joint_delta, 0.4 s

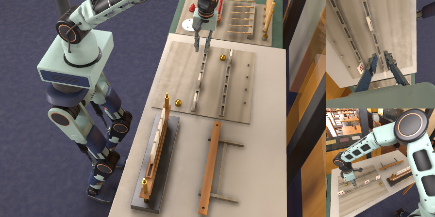R joints 11 48 54 100 -45 56 -29, 480 239 144, -1 3 -100, -100 0 1, 26. Torso joints 414. Base. Camera 565 -934 1145, -14 62 -77, 98 22 0

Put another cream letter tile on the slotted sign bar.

R334580459352483549559500 T499 B500500500
